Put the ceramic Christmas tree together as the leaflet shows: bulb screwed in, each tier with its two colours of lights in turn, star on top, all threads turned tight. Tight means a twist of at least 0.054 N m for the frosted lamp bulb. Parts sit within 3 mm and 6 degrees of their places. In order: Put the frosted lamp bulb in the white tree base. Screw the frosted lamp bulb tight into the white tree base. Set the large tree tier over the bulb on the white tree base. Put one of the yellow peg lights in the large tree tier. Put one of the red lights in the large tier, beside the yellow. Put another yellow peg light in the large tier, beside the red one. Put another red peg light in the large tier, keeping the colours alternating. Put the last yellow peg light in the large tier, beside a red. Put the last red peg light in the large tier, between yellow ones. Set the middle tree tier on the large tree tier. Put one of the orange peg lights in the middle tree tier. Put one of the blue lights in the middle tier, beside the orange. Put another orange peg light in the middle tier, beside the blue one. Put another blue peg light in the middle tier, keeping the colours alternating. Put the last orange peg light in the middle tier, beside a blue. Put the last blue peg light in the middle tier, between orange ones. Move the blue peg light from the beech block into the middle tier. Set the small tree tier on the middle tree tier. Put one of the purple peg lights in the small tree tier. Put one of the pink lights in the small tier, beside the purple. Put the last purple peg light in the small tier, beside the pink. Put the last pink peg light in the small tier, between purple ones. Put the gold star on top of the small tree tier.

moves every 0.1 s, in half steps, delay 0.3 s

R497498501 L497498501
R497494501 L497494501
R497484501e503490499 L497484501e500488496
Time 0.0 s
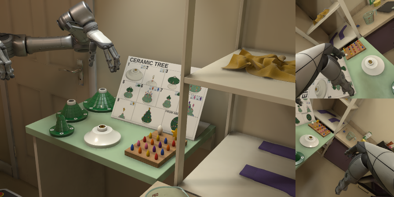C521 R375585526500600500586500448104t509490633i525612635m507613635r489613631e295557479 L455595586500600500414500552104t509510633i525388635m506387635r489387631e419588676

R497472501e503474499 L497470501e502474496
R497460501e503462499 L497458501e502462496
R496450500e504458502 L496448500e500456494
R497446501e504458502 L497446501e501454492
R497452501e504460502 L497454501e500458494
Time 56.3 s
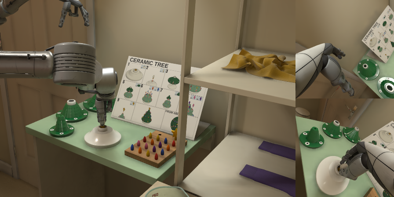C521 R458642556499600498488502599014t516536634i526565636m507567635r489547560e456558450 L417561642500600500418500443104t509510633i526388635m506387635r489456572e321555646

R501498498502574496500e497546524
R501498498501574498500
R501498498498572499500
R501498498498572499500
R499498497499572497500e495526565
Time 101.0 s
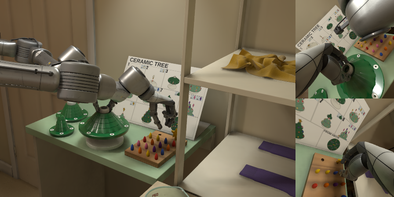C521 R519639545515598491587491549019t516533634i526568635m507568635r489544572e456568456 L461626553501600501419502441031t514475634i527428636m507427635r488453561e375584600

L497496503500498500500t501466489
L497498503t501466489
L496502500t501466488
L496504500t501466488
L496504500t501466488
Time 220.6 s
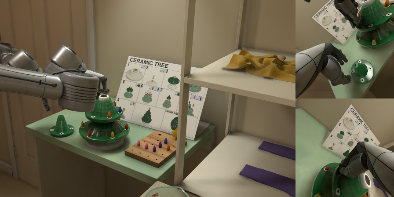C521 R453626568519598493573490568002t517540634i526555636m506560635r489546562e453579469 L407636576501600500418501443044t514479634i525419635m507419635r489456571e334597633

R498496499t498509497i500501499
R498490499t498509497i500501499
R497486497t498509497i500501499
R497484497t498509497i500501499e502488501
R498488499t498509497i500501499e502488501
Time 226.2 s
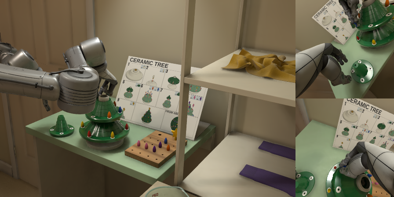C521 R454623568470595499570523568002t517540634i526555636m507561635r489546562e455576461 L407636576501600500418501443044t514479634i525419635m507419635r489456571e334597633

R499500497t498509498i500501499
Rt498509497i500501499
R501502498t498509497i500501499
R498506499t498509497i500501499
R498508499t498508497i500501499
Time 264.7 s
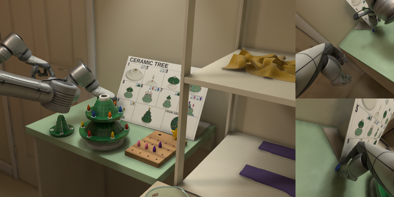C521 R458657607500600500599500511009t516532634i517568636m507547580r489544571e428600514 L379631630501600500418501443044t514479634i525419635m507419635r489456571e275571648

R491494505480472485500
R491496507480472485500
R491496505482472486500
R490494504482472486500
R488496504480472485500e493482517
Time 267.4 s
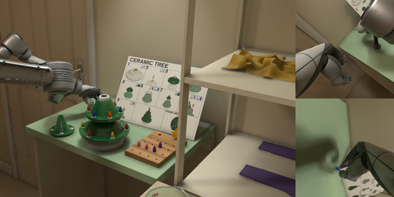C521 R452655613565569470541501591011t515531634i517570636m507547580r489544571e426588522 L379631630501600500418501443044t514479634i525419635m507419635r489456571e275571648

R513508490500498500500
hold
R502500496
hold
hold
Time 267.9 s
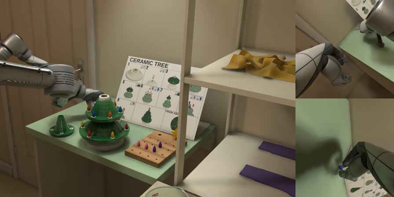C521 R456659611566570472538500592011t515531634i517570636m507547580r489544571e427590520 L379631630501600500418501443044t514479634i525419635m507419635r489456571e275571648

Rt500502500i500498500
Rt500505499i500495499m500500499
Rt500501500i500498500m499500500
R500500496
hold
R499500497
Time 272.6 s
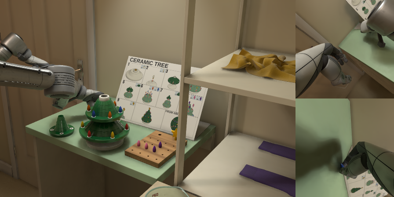C521 R456659611566570473538500593000t517539635i517562636m507548568r489546560e427590520 L379631630501600500418501443044t514479634i525419635m507419635r489456571e275571648

Rr500499503
hold
R500496496
R500490496m499500501
R499482497
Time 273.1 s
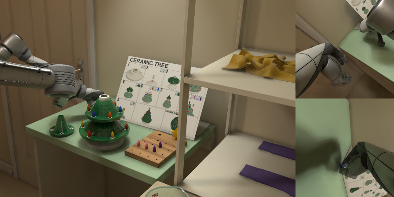C521 R456658611566570472538500592000t517539634i517563636m507547572r489545564e428590519 L379631630501600500418501443044t514479634i525419635m507419635r489456571e275571648

R500472496
R502462494
R504458491
R507458488502502501500
R511460483506504502500e518478488
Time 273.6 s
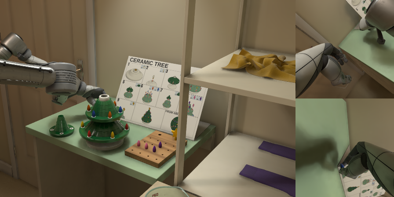C521 R456654611566570473538500593000t517539634i517563636m507547573r489545565e429588519 L379631630501600500418501443044t514479634i525419635m507419635r489456571e275571648

R515464478510508506500e521480485
R525464471518514509500
R533462462523518513500
R539464451524520514500
R541468447526520515500t501508498i501492498
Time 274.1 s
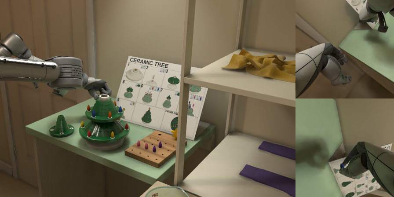C521 R459644607563573474542496591000t517539634i517563636m507547573r489545565e435581514 L379631630501600500418501443044t514479634i525419635m507419636r489456571e275571648

R543472448526518515500t501509498i501491498m500500499r500500499e533500436
R543472446526518515500t501510498i501490497m500500498e531496435
R543472448524520514500t501508498r500501498
R543470446524520514500t501507498i501492497r500500499
R541472446526520515500t501509497i501492497
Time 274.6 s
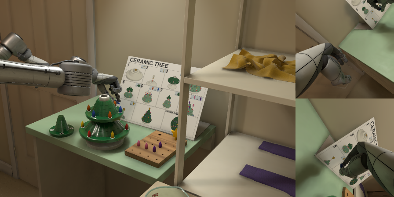C521 R470635595548587484559482579000t517539635i517563637m507547572r489545564e445580497 L379631630501600500418501443044t514479634i525419635m507419635r489456571e275571648

R540476445526520515500t501507498i501494498
R536480443526518515500t501507498i501493498m500500501r500500501e514504434
R534484443526518515500t501506498i501493498e512502434
R531486439526520517500m500500502r500500502
R529490438526520517500
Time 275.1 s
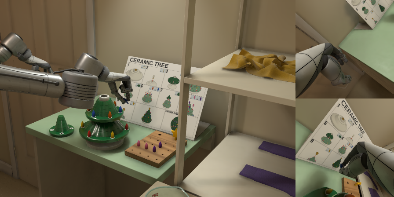C521 R480629582533594500575474561000t517539635i517563636m507548571r489545563e452582478 L379631630501600500418501443044t514479634i525419635m507419635r489456571e274571648

R527494438524518514500
R524498436524518514500
R521504433526520515500e493518432
R519508432526520515500e489518431
R516510433526520515500e485520429
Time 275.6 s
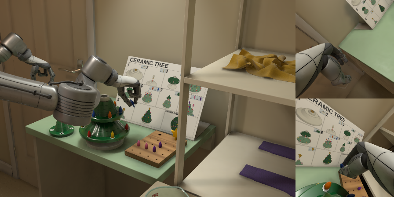C521 R488626566520596519588474539000t517539634i517563636m507547573r489545565e453584458 L379631630501600500418501443044t514479634i525419635m507419636r489456571e274571648

R513514432526518515500e481524430
R511516431524518514500e478522431
R510518428526520515500e476520432
R509518430526520515500
R509520430526518515500
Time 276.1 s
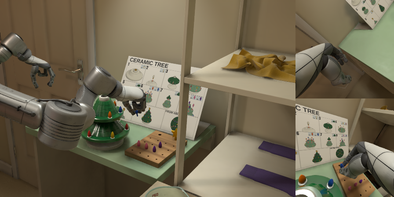C521 R492629549512591540597480516000t517539634i517563636m507548573r489545565e450589438 L379631630501600500418501443044t514479634i525419635m507419635r489456571e274571648

R507522434526518515500
R508526438524520514500
R507532447523518513500
R505538457521514511500e470526468
R505550467512510507500
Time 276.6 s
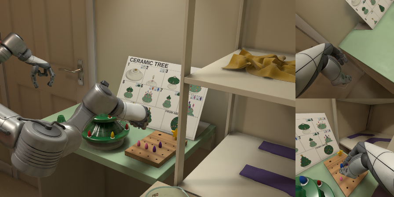C521 R495634531508580559600494495000t517539634i517563636m507548573r489545565e441595418 L379631630501600500418501443044t514479634i525419635m507419635r489456571e275571648

R501560477504504502500
R499554487
R500540496
R498520499
hold
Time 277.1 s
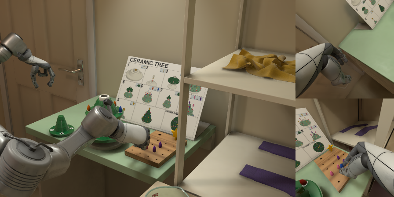C521 R496647522509573568599502485000t517539634i517563636m507548573r489545565e433603410 L379631630501600500418501443044t514479634i525419635m507419636r489456571e275571648

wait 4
R497498501
hold
hold
hold
R499500497
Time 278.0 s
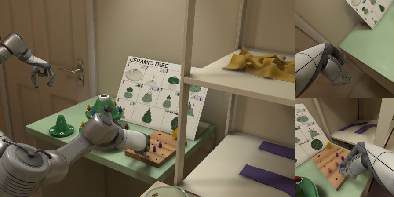C521 R496651522509573568599501485000t517539634i517563636m507548573r489545565e431607410 L379631630501600500418501443044t514479634i525419635m507419635r489456571e275571648

R500500496
R500502496503500499500
R500506496
R499506497500500500500
R498506499
R498506499
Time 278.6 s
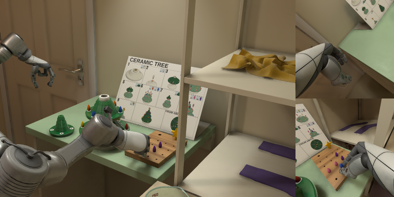C521 R497652521509572569599501485000t517539634i517563636m507548573r489545565e431607410 L379631630501600500418501443044t514479634i525419635m507419635r489456571e275571648

R498506499
R498506499
R498506499e503502503
R498504499e503500503
Rt502507498e502502505
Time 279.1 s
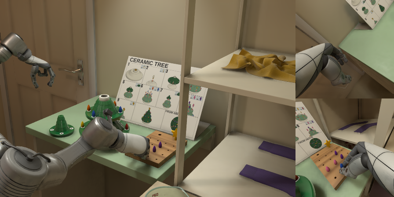C521 R497655521509572568599501485000t517539634i517563636m507548573r489545565e430609411 L379631630501600500418501443044t514479634i525419635m507419635r489456571e275571648

Rt502508498i501492498m500500499r500500499
R498498499t502509498i502491497m500500498
Rr500500498
Rm500500498
Ri501491497
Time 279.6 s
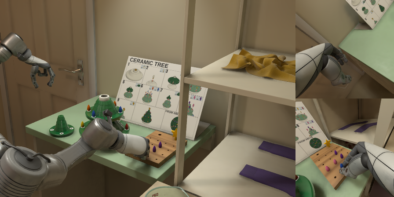C521 R497655521509572568599501485000t517539634i517563636m507548573r489545565e430609411 L379631630501600500418501443044t514479634i525419635m507419635r489456571e275571648

hold
hold
Rt501504499i501495499
Rt500501500i501500500
Rt500499500
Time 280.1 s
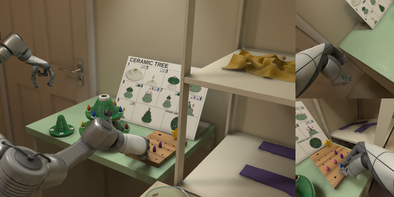C521 R497655522509572568599501485000t517539635i517563636m507548570r489545563e430609411 L379631630501600500418501443044t514479634i525419635m507419635r489456571e275571648

Ri500501500
Rt500499500
Rt500498500i500501500
Rt499494500i499505499m500500501
Rt498491499i498507498m500499505r500499504
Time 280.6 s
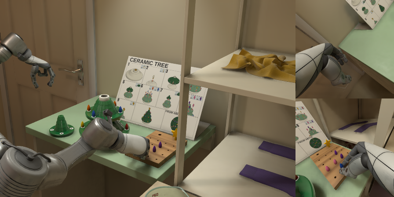C521 R497655522509572568599501485002t516538635i518565637m507548570r489545563e430609411 L379631630501600500418501443044t514479634i525419635m507419635r489456571e275571648

Rt499490499i499505499m500499505r500499506
Rm500501504r500499506
R498486499t499495500m500501504r500499504 L501498492
R498464499i500499500m500500502 L508496481
R498458499496496498500t500502501m500500502r500500502 L519498464
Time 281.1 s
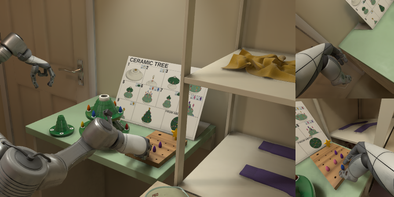C521 R497655522509572568599501485013t515530634i517571635m507547575r489544568e430609411 L379631630501600500418501443044t514479634i525419635m507419636r489456571e275571648

R500470500490490494500t501504500m500500502r500500501 L535502441
R502484501484484491500t501504500 L546504424
R501492503480480492500m500500502 L549506416
R501494503477476488500 L547506416e602546487
R497496501477476488500 L547504416e607538481
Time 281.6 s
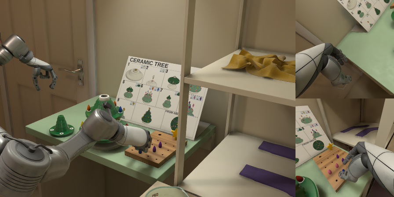C521 R497648522508576565599498490013t515529634i517571635m507547579r489543571e433603410 L385631620501600500418501443044t514479634i525419635m507419636r489456571e283577649

R497494501477476488500 L547504416e608538473
R497494503477476488500 L548506414e606536467
R498496504477476488500 L547506416
R498496504476476490500 L546506417
R498494506475476488500 L546506419
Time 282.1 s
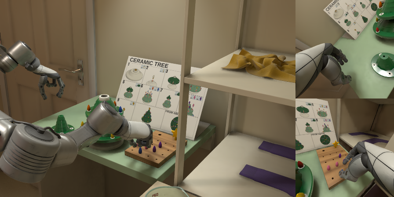C521 R497648522504588548598487514012t515531634i517570635m507547580r489543571e438594411 L399633597501600500418501443044t514479634i525419635m507419635r489456571e310589645

R498494506475476488500e520466521 L543506420500500500500e588518447
R497496503477478488500 L534508438
R497496503477476488500 L517514464
R495496507476476490500 L504514484
R494496509477476488500 L499508497
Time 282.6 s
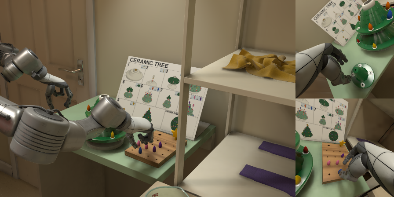C521 R497648522506595530591483537012t515531634i517570635m507547580r489543571e443585415 L411635576500600500418500443044t514479634i525419635m507419635r489456571e337597632

R495498507475476488500
R496498505475478488500
R497498503479478489500
R497498503480478490500
R497498503481482492500e513478522 L496498500
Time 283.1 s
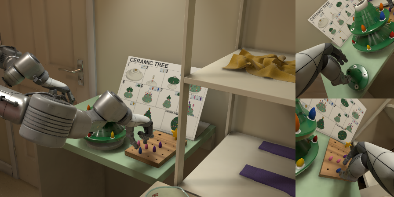C521 R497648523513599507577485562012t515531634i517570635m507547580r489543571e447579420 L414638571500600500418500443044t514479634i525419635m507419635r489456571e341600628

R494498504485488494500
R497498503491492496500
hold
R498498499500500500500
R496498498
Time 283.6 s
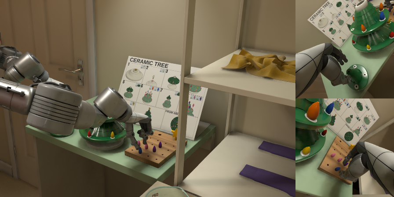C521 R497648523521598494565491575012t515531634i517570635m507547580r489543571e449574424 L414638571500600500418500443044t514479634i525419635m507419635r489456571e341600628

hold
hold
hold
R495498502 L496498505
hold
hold
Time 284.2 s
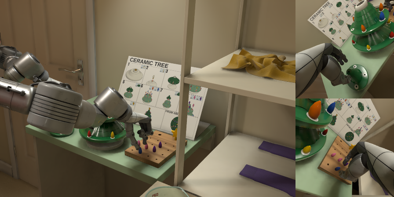C521 R497648523521598493564492576012t515531634i517570635m507547580r489543571e449573425 L414638571500600500418500443044t514479634i525419635m507419635r489456571e341600628

hold
Rt500499501i499502501m500500501
Rt498491502i500511502m499501509
Rt496476502i501525502m498515537
Rt495468500i505533500m497545551
Rt496471498i508529498m499559541
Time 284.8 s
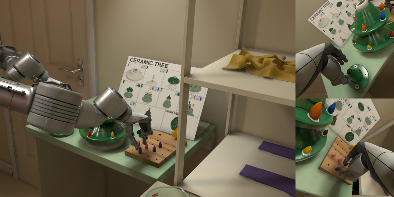C521 R497648523521598493564492576014t515530634i516572636m507547581r489543571e449573425 L414638572500600500418500443044t514479634i525419635m507419636r489456571e341600629

Rt497481496i507516497m502543516
Rm503524502
Rm502511499
Rt500499500
R497496501t500503501i501496501m500493500 L493494501
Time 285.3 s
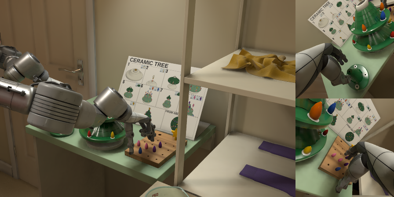C521 R497648523521598493564492576100t509491633i525612635m506604636r489543571e449573425 L414638572500600500418500443044t514479634i525419635m507419636r489456571e341600629

Rt501507501i501492500m500488500 L488488502
R497494501t502510501i500490500m500487500 L473490502
R496494500t502510500i500490499m500490500 L452500506
R496494500t502509500i500490500m500490500 L447508509e465504516
R496494500t502510500i500490500m500490500 L458510507
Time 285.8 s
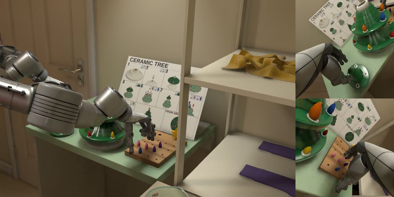C521 R497648523521598493564492576093t509495634i526605636m507602635r489543571e450573425 L413636572500600500418500443044t514479634i525419635m507419635r489456571e340599629

R497494501t502510500i500490500m500489500 L477506504
R498496499t502510500i500490500m500489500 L491502501499500502500
R498494499t502510500i500489500m500489500
Rt502510500i500489500m500490500
R496494500t502510500i500489500m500490500
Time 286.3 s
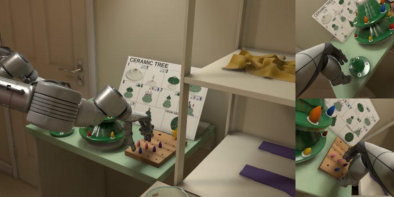C521 R497647523521598493564492576060t512511634i526589635m507586635r489543571e450573425 L403638573501600500418501443044t514479634i525419635m507419635r489456571e333601632

R496494500t502510500i500489500m500495500
Rt502510500i500495500m500495500
Rt501508500i500495500m500496500
Rt501503500
R496498500t500499500i500499500m500499500
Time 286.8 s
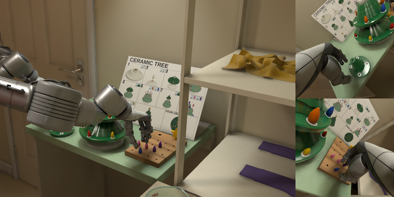C521 R497646523521598493564492576029t515526634i526572635m507572635r489543571e449572424 L403638573500600500418500443044t514479634i525419635m507419636r489456571e333601632

Rt500504499i500497499m500497499r500500499
R496498500t500501500i500499500m500500501r500500501
R496500500t500501500m500499500r500500501
Rt500504499i500498500m500498499r500500499
Rt500501500i500501500m500501500r500500499
R496498500i500501500
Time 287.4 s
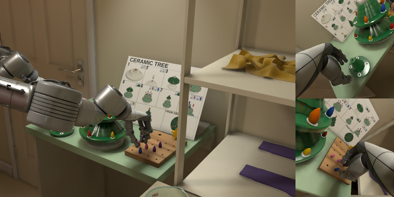C521 R497646523521598493564492576018t516533634i526567635m507567635r489543571e449572424 L403638573500600500418500443044t514479634i525419635m507419635r489456571e333601632

Rt500498501r500500501
R496498498
hold
hold
hold
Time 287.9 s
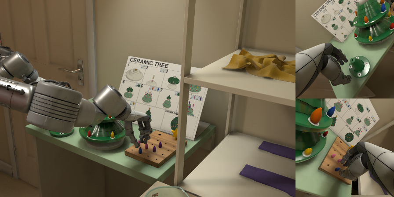C521 R496647523521598493564492576019t516533634i526568635m507568636r489543571e449572424 L403638573500600500418500443044t514479634i525419635m507419635r489456571e333601632

R497512503501502498500
R498526506
R498532504
R498530499
R496518498
hold
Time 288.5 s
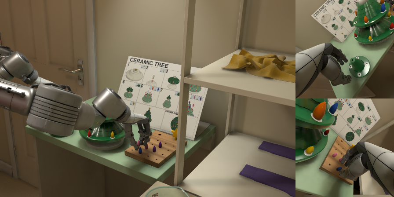C521 R496650523522597493565491576019t516533634i526568635m507568636r489543572e449575425 L403638573500600500418500443044t514479634i525419635m507419636r489456571e333601632

hold
Rt500502500i500499500m500498500
Rt501506500i500495500m500495500
Rm500494500
Rt500501500i500495500m500494500
Ri500495500m500494500
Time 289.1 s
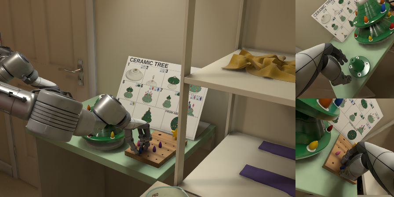C521 R496654523522597493565491576019t516533634i526568635m507568636r489543572e449578425 L403638573500600500418500443044t514479634i525419635m507419635r489456571e333601632

Ri500495500m500494500
Ri500495500m500494500
Rt501505499i499499499m500498499
Rt501509498i499498499m500498498r500500498
Rt501512497i499497498m499497497r500500497 L496500498
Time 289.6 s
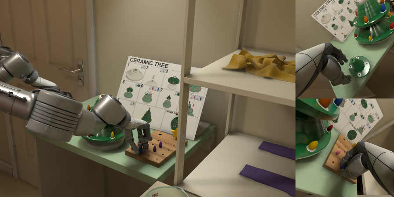C521 R497654523522597493565491576009t516535635i526561636m507559636r489543572e449578425 L403638573500600500418500443044t514479634i525419635m507419635r489456571e333601632

Rt501512497r500500497
Rt501511497r500500497
Rt501509497m500498499r500500497 L497498501
Rt501507498i499497499r500500497
Rt501507498r500500497
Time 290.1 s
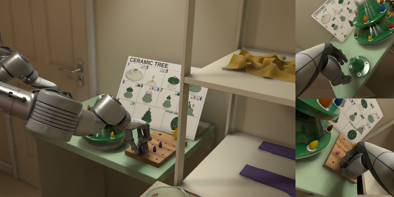C521 R496654523522597493565491576006t516536635i526560635m506557635r489543569e449578425 L403638573500600500418500443044t514479634i525419635m507419635r489456571e333601632

Rt501507498r500501497
Rt501507498
R497496501
R497490501t501507498r500501499
R497482501
R496470500t500506499i499496499
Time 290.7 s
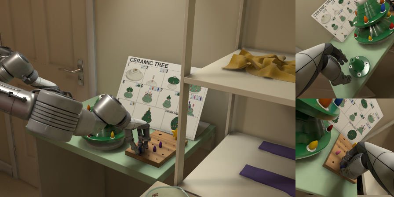C521 R497654523522597493565491576006t516536635i526560635m506557635r489544563e449578425 L403638573500600500418500443044t514479634i525419635m507419635r489456571e333601632

R496458500t500506499
R496444505t500505499
R494434509t500506498i499495498m500498499e508456507
R490422520
R484418534497502501500
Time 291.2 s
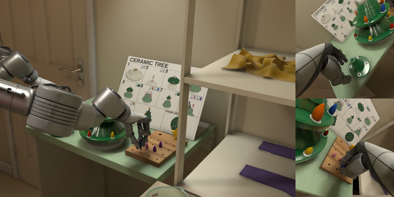C521 R496647523522597493565491576004t517538634i526561636m506557634r489545562e449575424 L403638573500600500418500443044t514479634i525419635m507419635r489456571e333601632

R480420550497504501500
R474424565500504500500
R471426570t500505499
R469428572498504499500t500505499
R463434571498504499500t500506499e514472572 Le501500498
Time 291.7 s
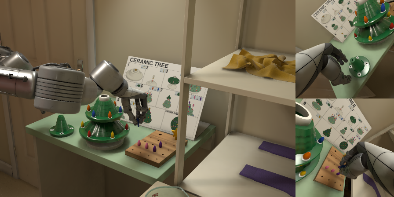C521 R493627532521597492566491574004t517538634i526560635m506556634r489545562e452564429 L403638573500600500418500443044t514479634i525419635m507419635r489456571e333601632

R454438572500504500500t500507498e511472574
R441452567500504500500t500508497m500498499e508480570
R426468561500504500500t500506498
R415486554500504500500t500506498
R408500545t500507498i499494498r500501499
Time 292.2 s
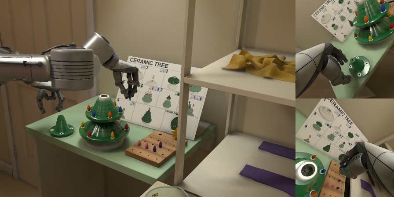C521 R483609552521597492569491572004t517538634i526560635m506556634r489545562e455556446 L403638573500600500418500443044t514479634i525419635m507419635r489456571e333601632

R411516538500504500500t500508498m500497499
R417530533t500508498r500501499e499522562
R438546525498502499500t500508498
R462554513t500508497r500500499
R481552505t500508497
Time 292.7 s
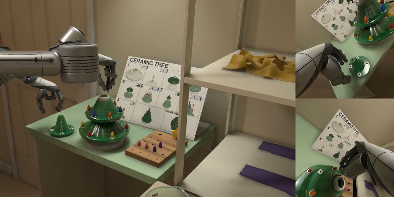C521 R461609565521597491572491569003t517539634i526560635m507556634r489546561e456558463 L403638573500600500418500443044t514479634i525419635m507419635r489456571e333601632

R494538500t500505499i498495499m500498500
R497520497t500505499r500500501
Rt500505499m500498499
Rt500506498m500499499
hold
